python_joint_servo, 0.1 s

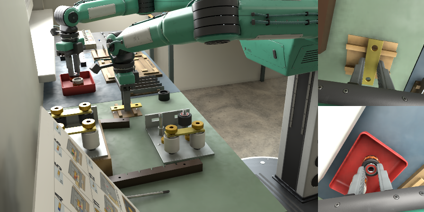R joints 85 44 -86 69 87 -89 74, 719 -378 58, 1 1 -100, -76 -65 -1, 25. L joints 97 5 -111 79 101 -72 65, 605 -65 21, 0 0 -100, -10 -99 0, 25. Torso joints 489. Base. Camera 879 964 504, -32 -85 -42, -93 37 -3
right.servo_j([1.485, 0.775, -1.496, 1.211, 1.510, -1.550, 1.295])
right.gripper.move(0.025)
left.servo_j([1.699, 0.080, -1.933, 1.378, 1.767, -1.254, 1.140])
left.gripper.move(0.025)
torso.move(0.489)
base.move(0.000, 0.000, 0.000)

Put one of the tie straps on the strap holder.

right.gripper.move(0.022)
left.servo_j([1.699, 0.083, -1.933, 1.380, 1.766, -1.254, 1.140])
left.gripper.move(0.015)
